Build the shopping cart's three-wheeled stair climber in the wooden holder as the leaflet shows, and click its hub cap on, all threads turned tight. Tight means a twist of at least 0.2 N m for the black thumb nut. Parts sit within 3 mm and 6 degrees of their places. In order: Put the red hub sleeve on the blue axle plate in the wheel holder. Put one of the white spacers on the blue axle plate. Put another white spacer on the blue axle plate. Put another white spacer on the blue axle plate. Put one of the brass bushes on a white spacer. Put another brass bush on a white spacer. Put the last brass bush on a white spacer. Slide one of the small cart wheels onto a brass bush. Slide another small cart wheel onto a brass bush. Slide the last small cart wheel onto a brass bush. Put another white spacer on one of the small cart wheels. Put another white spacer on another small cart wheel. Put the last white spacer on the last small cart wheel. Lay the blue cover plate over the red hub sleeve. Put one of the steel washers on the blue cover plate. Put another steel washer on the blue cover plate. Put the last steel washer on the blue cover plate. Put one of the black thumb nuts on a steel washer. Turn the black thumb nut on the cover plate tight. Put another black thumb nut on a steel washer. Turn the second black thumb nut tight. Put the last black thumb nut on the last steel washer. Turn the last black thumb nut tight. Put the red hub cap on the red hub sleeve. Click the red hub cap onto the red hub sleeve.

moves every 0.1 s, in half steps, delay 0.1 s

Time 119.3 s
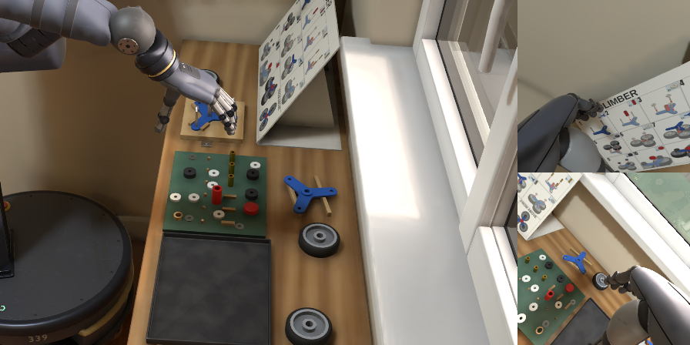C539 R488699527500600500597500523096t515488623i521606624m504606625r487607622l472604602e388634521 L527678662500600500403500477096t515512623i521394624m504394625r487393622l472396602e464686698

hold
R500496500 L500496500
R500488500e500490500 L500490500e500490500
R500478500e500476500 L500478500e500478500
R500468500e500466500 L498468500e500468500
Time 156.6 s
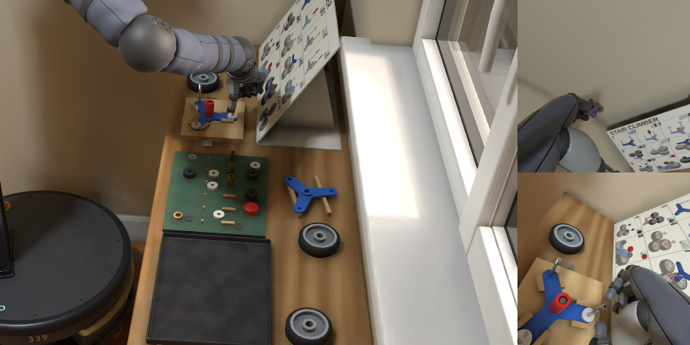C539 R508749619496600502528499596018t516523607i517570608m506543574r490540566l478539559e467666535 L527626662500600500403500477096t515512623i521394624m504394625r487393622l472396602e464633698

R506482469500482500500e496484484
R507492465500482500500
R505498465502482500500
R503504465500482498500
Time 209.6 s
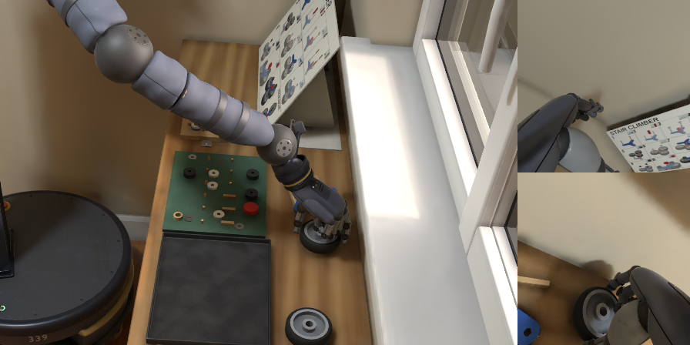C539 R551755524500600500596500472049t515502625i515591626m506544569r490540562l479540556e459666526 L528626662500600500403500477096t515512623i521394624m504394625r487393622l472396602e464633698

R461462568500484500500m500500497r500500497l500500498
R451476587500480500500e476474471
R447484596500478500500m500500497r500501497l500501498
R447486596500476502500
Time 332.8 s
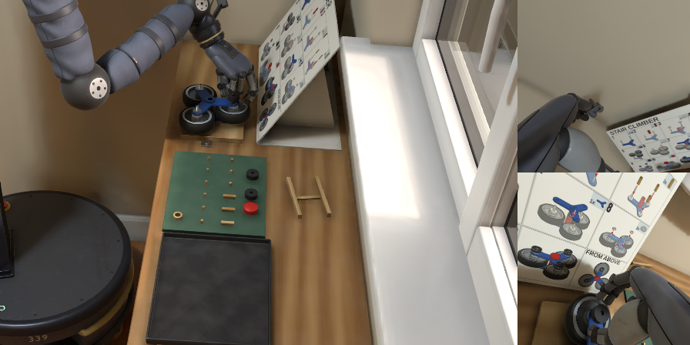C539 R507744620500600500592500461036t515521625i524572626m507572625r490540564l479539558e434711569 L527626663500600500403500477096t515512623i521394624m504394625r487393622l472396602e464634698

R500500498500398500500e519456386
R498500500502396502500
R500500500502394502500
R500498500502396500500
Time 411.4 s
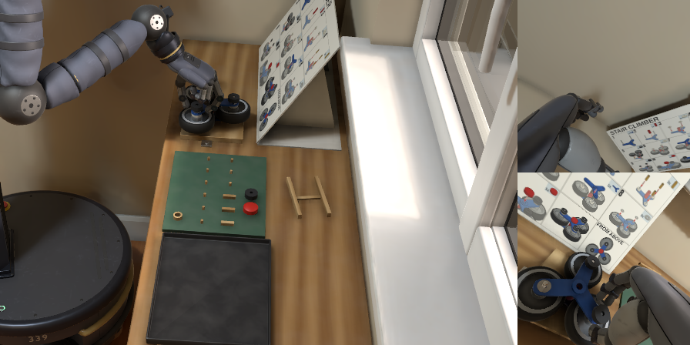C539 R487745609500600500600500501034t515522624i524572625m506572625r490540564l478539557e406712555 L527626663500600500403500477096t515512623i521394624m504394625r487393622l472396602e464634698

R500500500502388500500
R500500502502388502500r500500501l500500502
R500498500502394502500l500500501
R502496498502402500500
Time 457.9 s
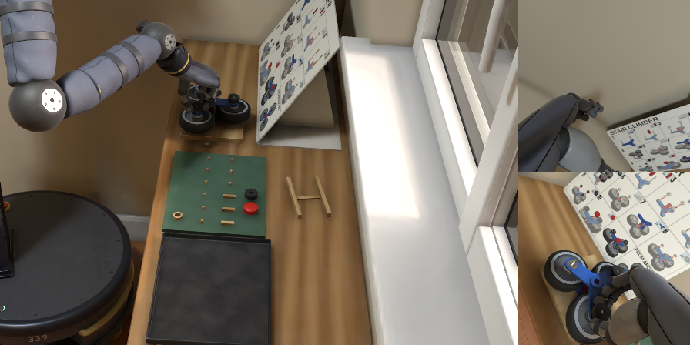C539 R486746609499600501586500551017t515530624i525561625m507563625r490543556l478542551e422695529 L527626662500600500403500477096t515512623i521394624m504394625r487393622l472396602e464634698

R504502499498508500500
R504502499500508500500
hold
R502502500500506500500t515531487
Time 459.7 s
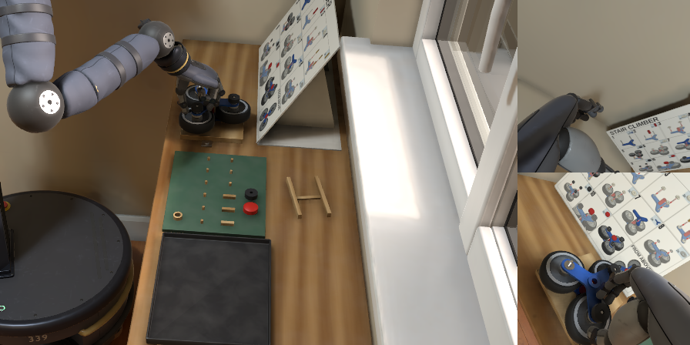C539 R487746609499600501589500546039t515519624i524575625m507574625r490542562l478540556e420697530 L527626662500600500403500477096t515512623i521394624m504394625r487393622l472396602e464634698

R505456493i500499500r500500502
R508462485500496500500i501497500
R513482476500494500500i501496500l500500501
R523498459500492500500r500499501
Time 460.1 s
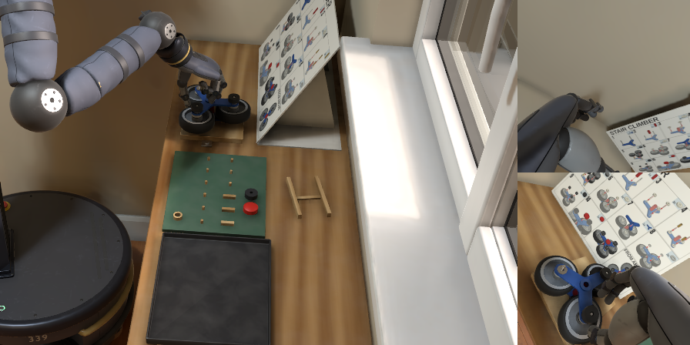C539 R488739607499600501588501547039t515520624i523576625m507574625r490541565l478540558e422694528 L527626662500600500403500477096t515512623i521394624m504394625r487393622l472396602e464634698

R534508441500490500500
R542516424500486500500r500499501l501499501
R547520413500484500500
R550522408500482500500
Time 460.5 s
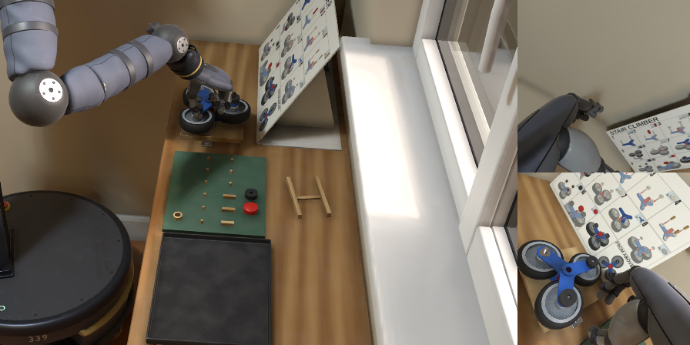C539 R494741595499600500584501554038t515520624i524573625m507574625r490540566l478540559e425684519 L527626662500600500403500477096t515512623i521394624m504394625r487393622l472396602e464634698

R550520408500482500500
R550520406500482500500
R550520406500484500500
R552520408500484500500
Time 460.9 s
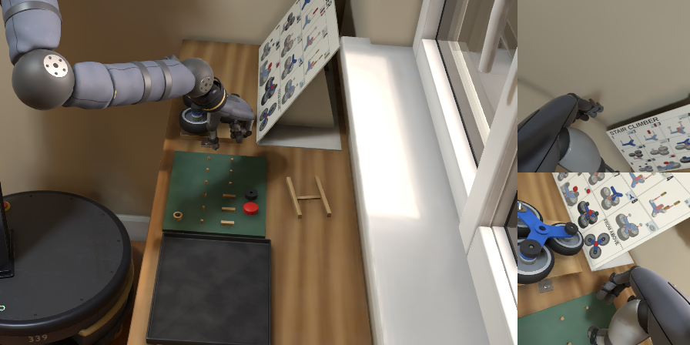C539 R505745575499600500576501565038t515520624i524573625m507574625r490540566l479539560e430670511 L527626662500600500403500477096t515512623i521394624m504394625r487393622l472396602e464634698

R548520411500484500500
R542516424502484498500
R531514443502488500500
R516508472500492500500
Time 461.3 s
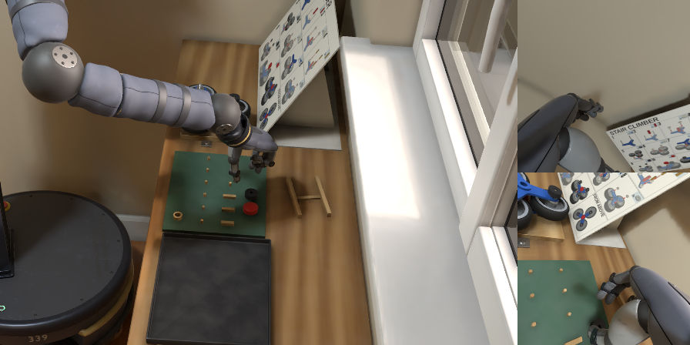C539 R515749556499600500569500573038t515520624i524573625m507574625r490540566l479539560e434668512 L527626662500600500403500477096t515512623i521394624m504394625r487393622l472396602e464634698

R505502491
hold
hold
hold
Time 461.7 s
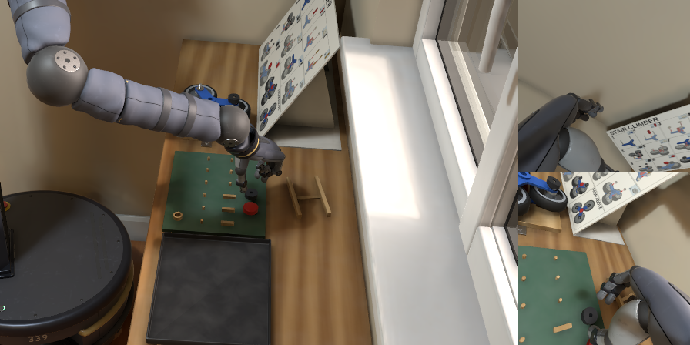C539 R518750553499600500566500575038t515520624i524573625m507574625r490540566l479539560e435670513 L527626662500600500403500477096t515512623i521394624m504394625r487393622l472396602e464634698

hold
R498520500
R498536500
R498540500
R500530500500502498500
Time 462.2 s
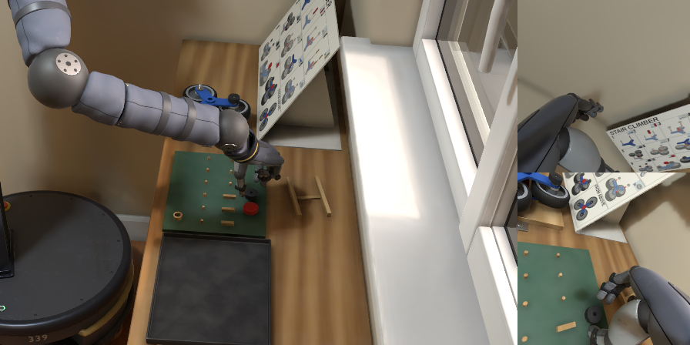C539 R517754552499600500566501575038t515520624i524573625m507574625r490540566l479539560e435673514 L527626662500600500403500477096t515512623i521394624m504394625r487393622l472396602e464634698

R500516502
hold
R500500500
hold
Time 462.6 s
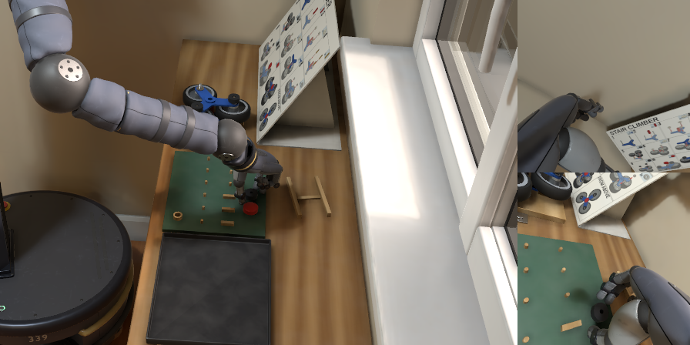C539 R517758553500600500567500575038t515520624i524573625m507574625r490540566l479539560e435675516 L527626662500600500403500477096t515512623i521394624m504394625r487393622l472396602e464634698

Rt500504500i500496500m500497500
Rm500496500
Rt500504500i500496500
Rt500504500i500496500m500496500
Rt500504500i500496500m500496500
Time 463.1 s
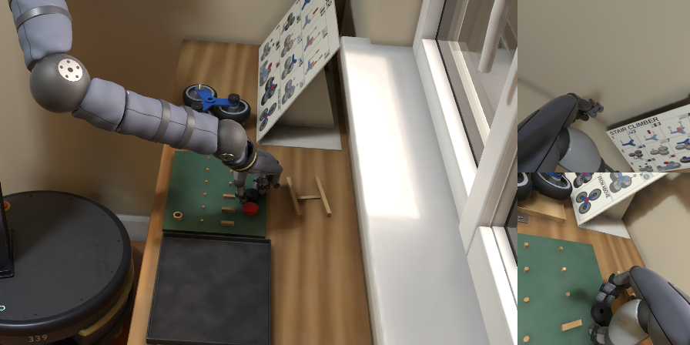C539 R517758553500600500567500575031t515524624i524569625m507570625r490540566l479539560e435676516 L527626662500600500403500477096t515512623i521394624m504394625r487393622l472396602e464634698

Rt500504500i500496500m500496500
Rt500504500i500496500m500496500
Rt500504500i500496500m500496500
Rt500499500i500498500m500496500
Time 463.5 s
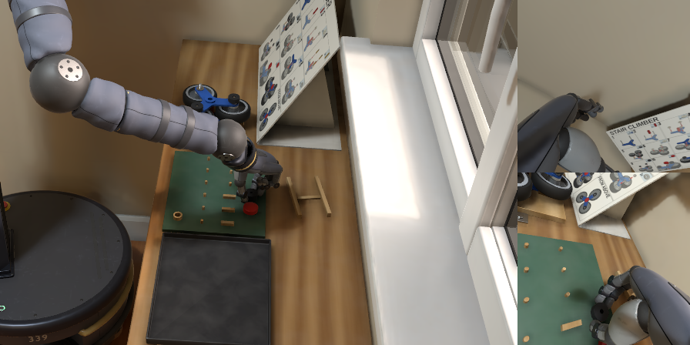C539 R517758553500600500567500575022t515528624i524565625m507566625r490540566l479539560e435675516 L527626662500600500403500477096t515512623i521394624m504394625r487393622l472396602e464634698

Rt500503499m499500500
Rt500510498i499497499m499498499r500500498l500500498
Rt501516496i499494498m500496498r500500497
R500496500m500494498r500500497l501500497
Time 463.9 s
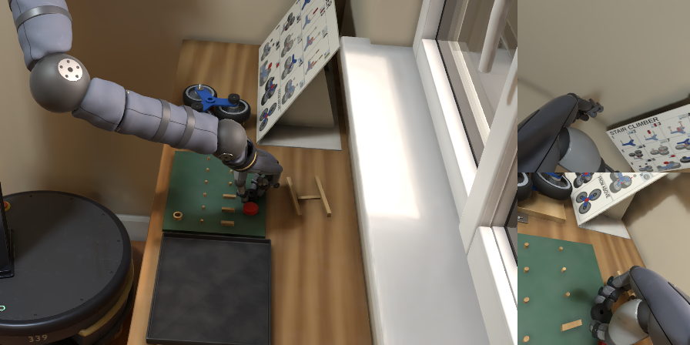C539 R517758553500600500567500575020t515528624i524564625m506565625r490540566l479539559e435675516 L527626662500600500403500477096t515512623i521394624m504394625r487393622l472396602e464634698

R500484500i499492498m500492497r500500497
R498472502500498500500r500500497l501501497
R491460521500490500500t501513496r500500497
R484456543500480500500r500500497l500500498
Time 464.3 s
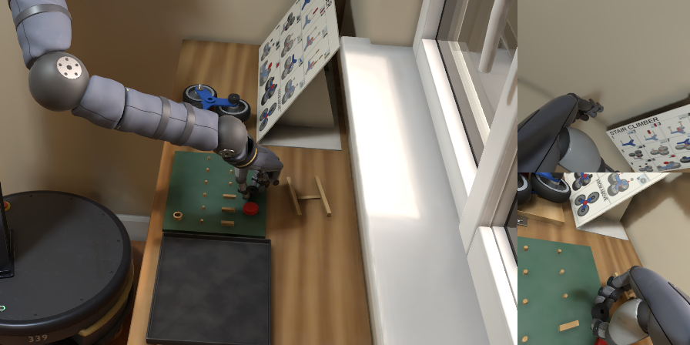C539 R517755553500600500566500575018t515530624i524563625m506564625r490540562l479539556e434674515 L527626662500600500403500477096t515512623i521394624m504394625r487393622l472396602e464634698

R478464562500470500500t502514496r500501497l500500498
R474474572500464500500
R470480579500462500500r500501498l500501498
R468482579500464502500
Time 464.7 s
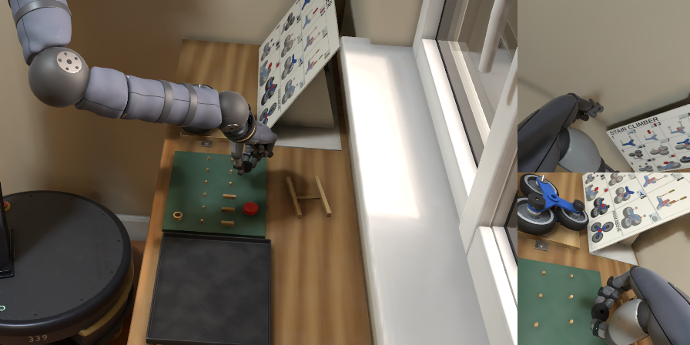C539 R513748564500600500550500587018t515530624i524563625m506564625r490541558l479540553e435671514 L527626662500600500403500477096t515512623i521394624m504394625r487393622l472396602e464634698

R468482579500464502500
R470482579500462500500r499501499l500501499
R470482579500462500500
R470482579500462500500
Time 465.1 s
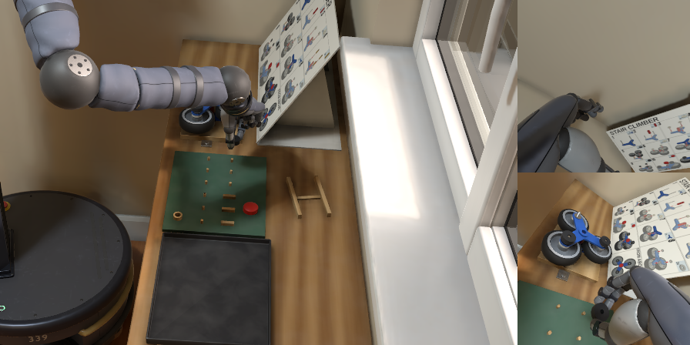C539 R507744581500600499524501597018t515530624i524563625m506564625r490541557l479541552e439674517 L527626662500600500403500477096t515512623i521394624m504394625r487393622l472396602e464634698

R470482579502462500500r500502499
R470482579502464502500
R470484579500464502500
R470484579500462500500
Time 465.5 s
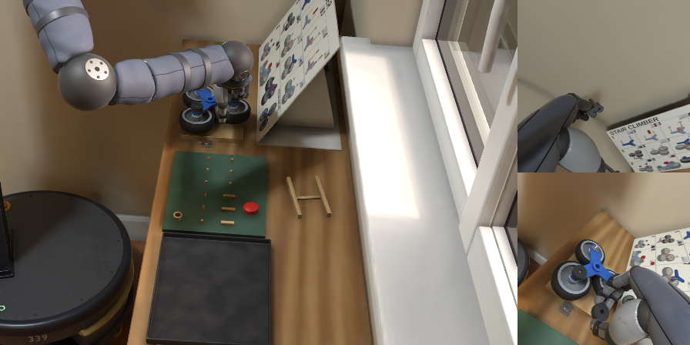C539 R500740598500600500497500600018t515530624i524563625m506564625r490543556l478542551e445679524 L527626662500600500403500477096t515512623i521394624m504394625r487393622l472396602e464634698

R470488579500462500500
R470490577500464500500
R470492579500464500500
R470492577500464500500
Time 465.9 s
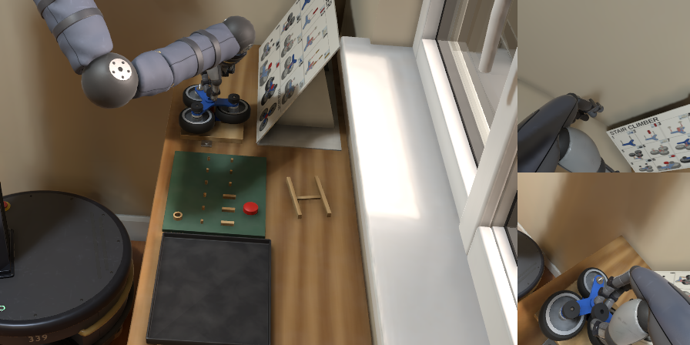C539 R494738615500600499469501595018t515530624i524563625m506564625r490543556l478541551e453684535 L527626662500600500403500477096t515512623i521394624m504394625r487393622l472396602e464634698

R473492570500466500500
R478492560500472500500
R487496534502484500500
R495498511
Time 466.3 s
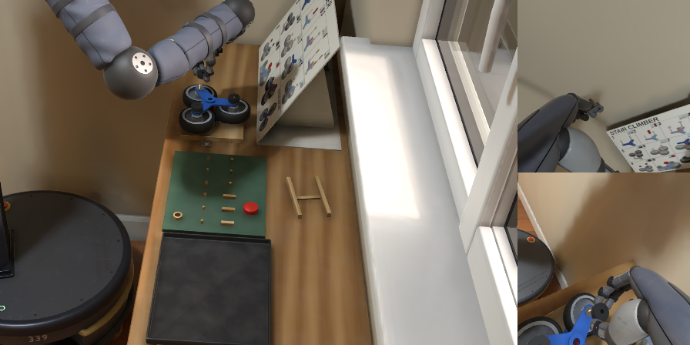C539 R488736630500600499447501585018t515530624i524563625m506564625r490543556l478541551e459688547 L527626662500600500403500477096t515512623i521394624m504394625r487393622l472396602e464634698

hold
R500500500500500502500
R500500500
hold
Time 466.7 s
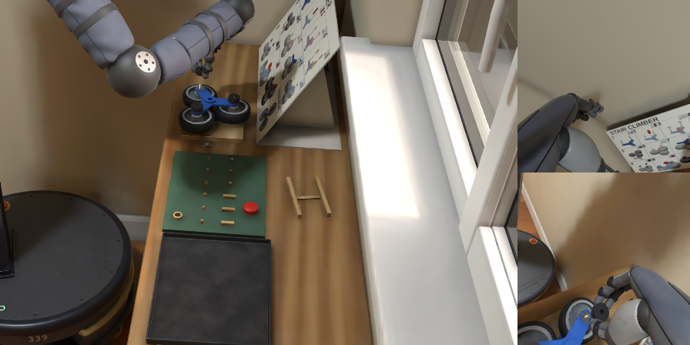C539 R488736631500600500445500583018t515530624i524563625m506564625r490543556l478541551e460688548 L527626662500600500403500477096t515512623i521394624m504394625r487393622l472396602e464634698

hold
hold
hold
R498500498
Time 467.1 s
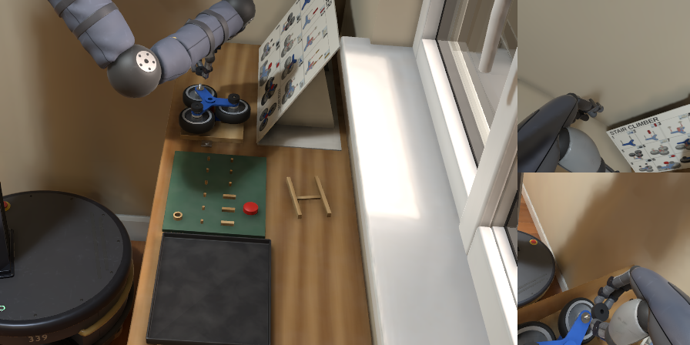C539 R488736631500600500445500583018t515530624i524563625m506564625r490543556l478541551e460688549 L527626662500600500403500477096t515512623i521394624m504394625r487393622l472396602e464634698

hold
hold
hold
R500516500
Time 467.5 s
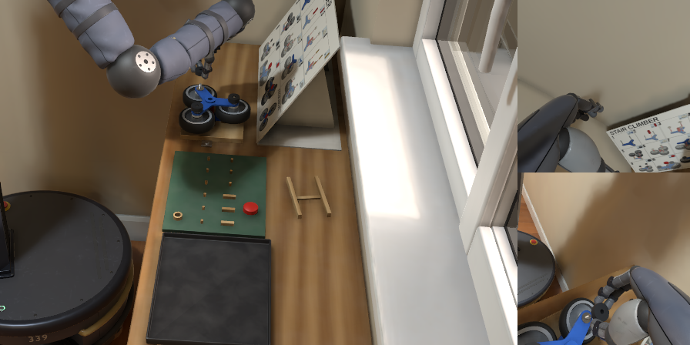C539 R487736631500600500445500583018t515530624i524563625m506564625r490543556l478541551e460688548 L527626662500600500403500477096t515512623i521394624m504394625r487393622l472396602e464634698

R498532500500500502500
R498532500
R500524500
R500520500
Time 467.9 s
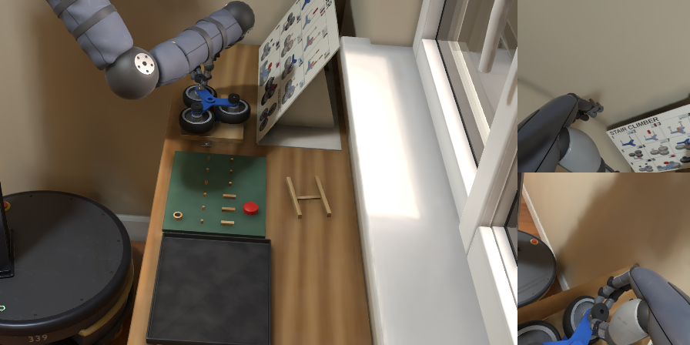C539 R487741631499600500445499583018t515530624i524563625m506564625r490543556l478541551e459690549 L527626662500600500403500477096t515512623i521394624m504394625r487393622l472396602e464634698

R498516500
R500510500
hold
hold
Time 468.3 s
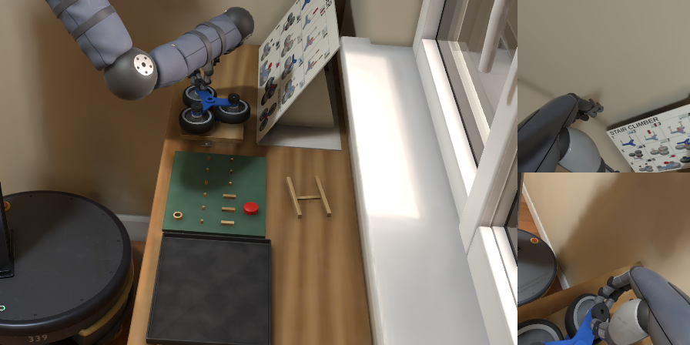C539 R487744631499600500445499583018t515530624i524562625m506564625r490543556l478541551e458691550 L527626662500600500403500477096t515512623i521394624m504394625r487393622l472396602e464634698

R500500500500544500500
R500500498500588500500
R497500496500608500500
R498500498500610498500
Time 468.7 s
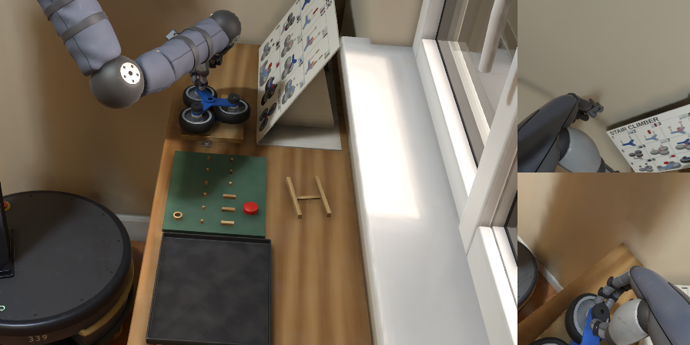C539 R487744631499600500482500598018t515530624i524563625m506564625r490543556l478541551e453692544 L527626663500600500403500477096t515512623i521394624m504394625r487393622l472396602e464634698

R498502500500608498500
R500502500502608500500e411554512
R500500500502610500500
R500500500500610498500
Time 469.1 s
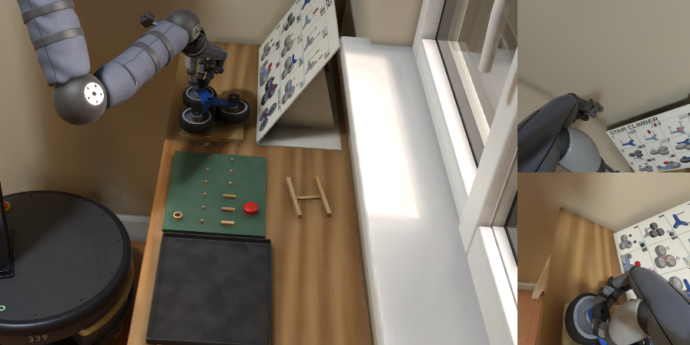C539 R487744631499600502558499582018t515530624i524562625m506564625r490543556l478541551e437699540 L527626662500600500403500477096t515512623i521394624m504394625r487393622l472396602e464634698

R500500500498610498500
R500500500498610500500
R500502500498610500500e446540620
R500502500498604500500e496518591
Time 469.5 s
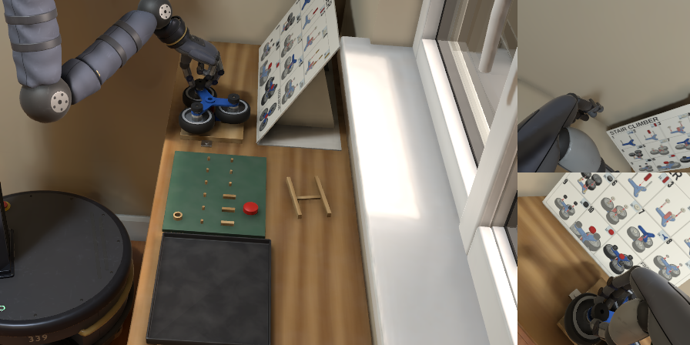C539 R487744632500600502599499516018t515530624i524562625m506564625r490543556l478541551e417713560 L527626662500600500403500477096t515512623i521394624m504394625r487393622l472396602e464634698

R500500500498566498500e519506548
R500500498498526498500
R500500498
hold
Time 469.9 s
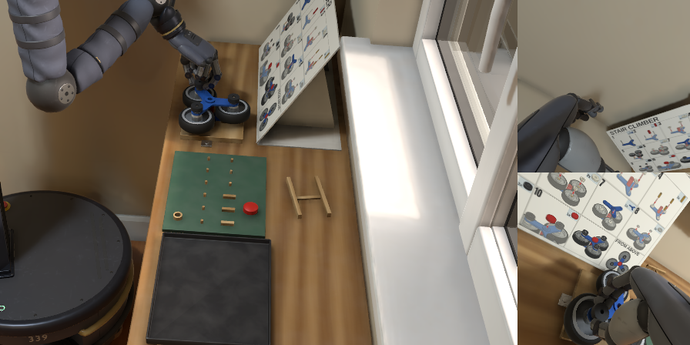C539 R487744632502600501597498476018t515530624i524562625m506564625r490543556l478541551e417715572 L528626663500600500403500477096t515512623i521394624m504394625r487393622l472396602e464634698

Rt501510497i498495498m500495498
Rt500503499i499498499m500498499
Rt500499500i500501500m500501500
Rt500498500i501502500m500502500
Rt500497500i500503500m500504500
Rt500496500i500504500m500504500
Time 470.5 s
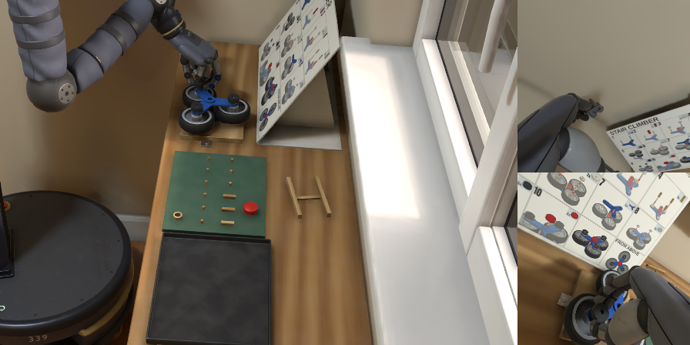C539 R487744632502600501597499476022t515528624i524564625m507565625r490543556l478541551e417715572 L527626662500600500403500477096t515512623i521394624m504394625r487393622l472396602e464634698

Rt500494500i500507500m500505500r500498503l500499501
Rt500496500i500506500r500499503l501498505
Rr500498506l500499504
Rr500499504l500499503
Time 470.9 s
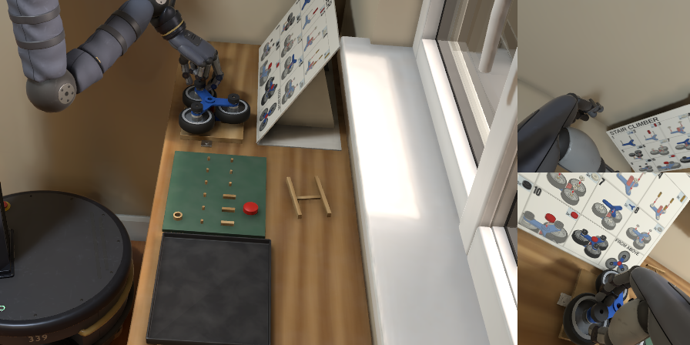C539 R487744631502600500597499476033t515522624i524571625m507571625r490542558l478540553e417715572 L527626662500600500403500477096t515512623i521394624m504394625r487393622l472396602e464634698

R500500500500492502500l500500502
R500500500500454502500r500500502
R502500500500414500500r500500502l501500502e538472396
R500500498498394498500r500500502
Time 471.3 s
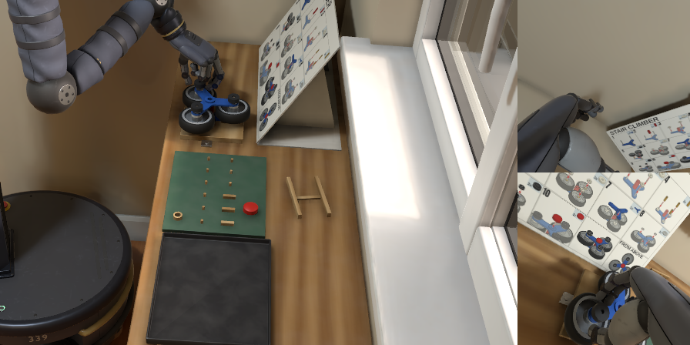C539 R487744632501600501599499490035t515522624i524572625m507571625r490541562l478540557e418715568 L527626663500600500403500477096t515512623i521394624m504394625r487393622l472396602e464634698

R500498498500390500500r500500502l500500502
R500498500500388502500r500500502l500500502
R500498500500390500500
R500498500500394500500r500499501
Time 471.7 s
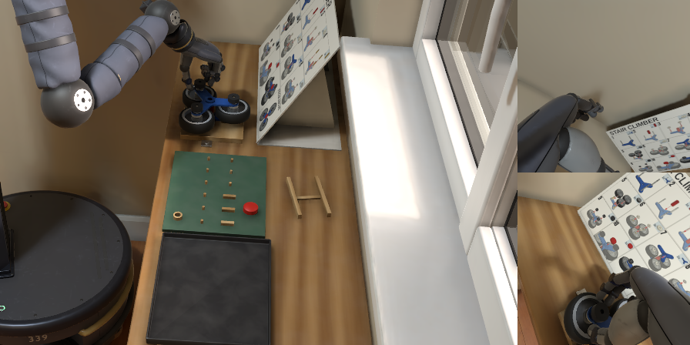C539 R487744632501600499577500564035t515522624i524572625m507571625r490541565l478539559e432703544 L527626662500600500403500477096t515512623i521394624m504394625r487393622l472396602e464634698

R502498500500398502500
R504498497500400502500e588432492
R502498498502402502500
R502498500502400502500
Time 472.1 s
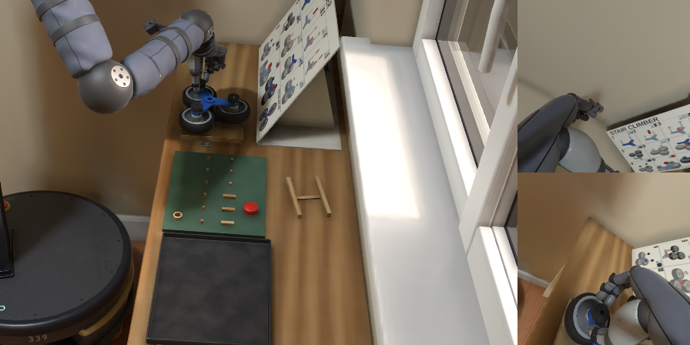C539 R487744631501600499512501599035t515522624i524572625m507571625r490540566l478539560e451688537 L527626662500600500403500477096t515512623i521394624m504394625r487393622l472396602e464634698

R500500502500394502500
R500498502500390502500
R500498502500390502500
R500498502500414502500
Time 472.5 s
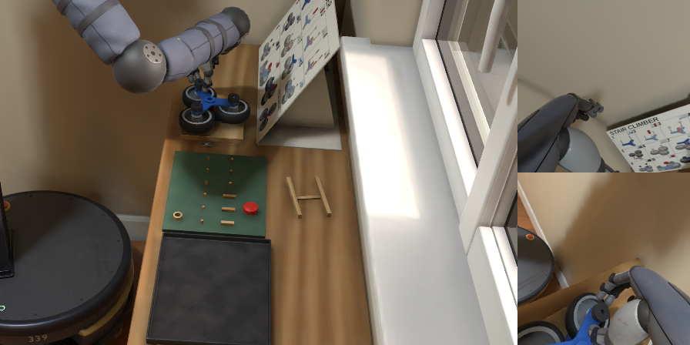C539 R487744631501600500440501580035t515522624i524572625m507571625r490540566l478539560e464684548 L527626662500600500403500477096t515512623i521394624m504394625r487393622l472396602e464634698

R500498500498456500500
R498500498498488500500
hold
R500500500
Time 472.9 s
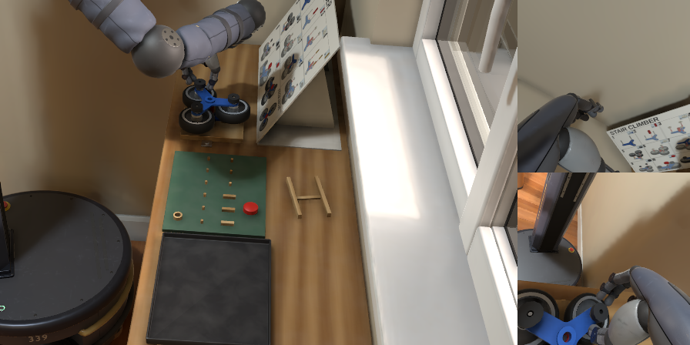C539 R487744632500600500414500551035t515522624i524572625m507571625r490540566l478539560e470682557 L527626663500600500403500477096t515512623i521394624m504394625r487393622l472396602e464634698

hold
R500500502500476500500t500505500i499495500m500496500
R500500500500432500500
R500500502500400500500i500495500m500496500
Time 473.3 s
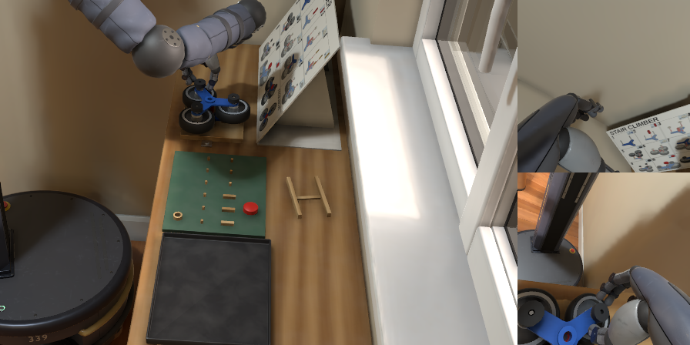C539 R487744631500600500411500545033t515523624i524571625m507570625r490540566l478539560e470682559 L527626662500600500403500477096t515512623i521394624m504394625r487393622l472396602e464634698

R500500502500388500500t500504500i500495500m500496500
R500500502498434500500t500504500i500496500m500496500
R500498500498522498500t500504500i500495500m500496500e500498488
R500500498500586498500t500499500i500500499m500496500
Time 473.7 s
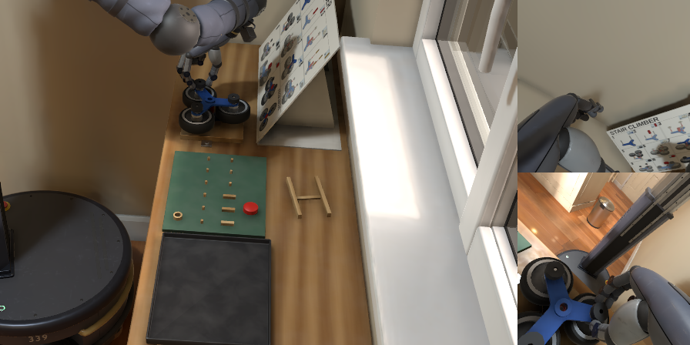C539 R487744632500600500402500482022t515528624i524565626m507565625r490540566l478539560e476679573 L528626663500600500403500477096t515512623i521394624m504394625r487393622l472396602e464634698

R499500496500608500500t500499500i500501500m500496501
R500500498500610502500t501506498i499497499m500499499
R502500500500610500500t502513497i499493499m499497498r500500497l501500498
R502502500500610500500t502517496i499491498m499493496
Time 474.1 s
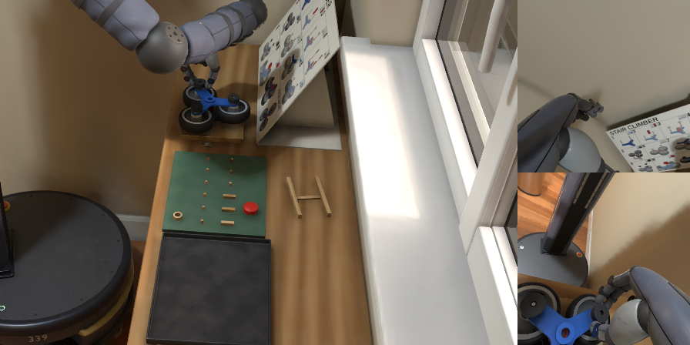C539 R487744632500600499413500549021t514527624i524565625m507564626r490540566l478539560e470683558 L527626662500600500403500477096t515512623i521394624m504394625r487393622l472396602e464634698

R500500500502610500500t502515496i499493498r500500497l501500497e446504415
R500500500502608498500t501512497i499494498r500500497
R500500500500600500500t502514496r500500497l501500498e442512445
R502500500500596500500t501512496r500500497l500500498
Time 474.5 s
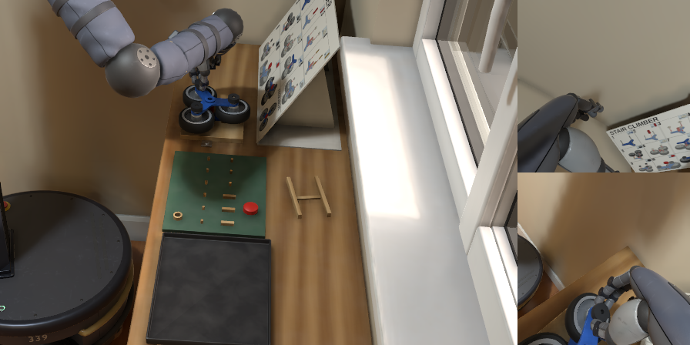C539 R487744632500600499475501597018t515530624i524563625m506564625r490540562l479539557e459684541 L527626662500600500403500477096t515512623i521394624m504394625r487393622l472396602e464634698

R502500500500596500500r500500497l500500498e437536480
R500500500500596498500t501510498i499495499m500494498l500500498
R500500500500600498500t501511498i499494499r500501497l500501498
R502500500500606498500t502513497i499494498m500493497l500501498
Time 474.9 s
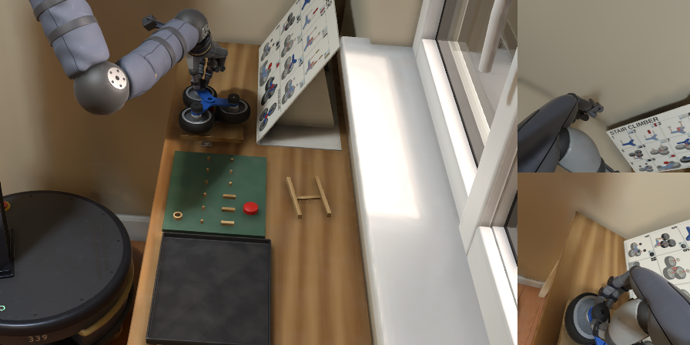C539 R487744632499600499543501590019t515529624i524563625m506564625r490540559l479540554e446692537 L527626663500600500403500477096t515512623i521394624m504394625r487393622l472396602e464634698

R502502500500610500500t502514496i499493498l500501498
R502502500498610500500m499492497r499501499
R502500500498610500500i499494498l500501499
R502500500498606498500r500502499
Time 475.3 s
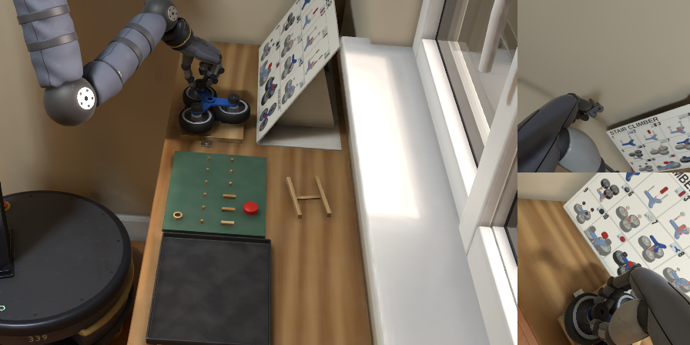C539 R487744632499600501594501533018t515529624i524562625m506564625r490541557l478541552e429707551 L527626662500600500403500477096t515512623i521394624m504394625r487393622l472396602e464634698

R500500500498570498500
R500500500496528501500
Rt501510498i499496499m500495498
Rr499501500
